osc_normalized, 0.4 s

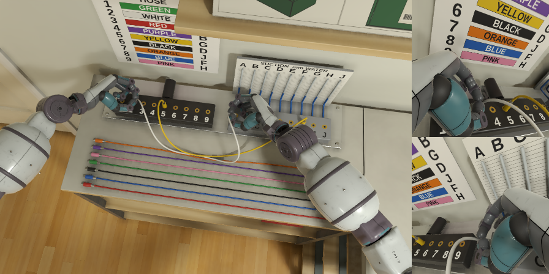R 935 -3 75, -4 81 -59, 100 1 -5, 0, tips 22 50 134, 30 66 136, 9 56 78. L 935 300 75, 1 -79 -61, -100 -2 1, 0, tips 24 -49 134, 28 -66 136, 9 -56 78. Base. Camera 478 -9 1094, 34 6 -94, 16 -99 -1

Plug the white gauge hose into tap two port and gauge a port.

[0.038, -0.057, 0.022, 0.104, -0.042, 0.005, 1.00, 0.006, 0.001, 0.001, 0.003, 0.000, 0.005, 0.000, 0.000, 0.000, 0.023, 0.059, 0.019, -0.118, -0.002, -0.002, 1.00, 0.006, -0.017, -0.012, 0.006, 0.018, -0.012, 0.000, 0.006, 0.013, 0.000, 0.000, 0.000]
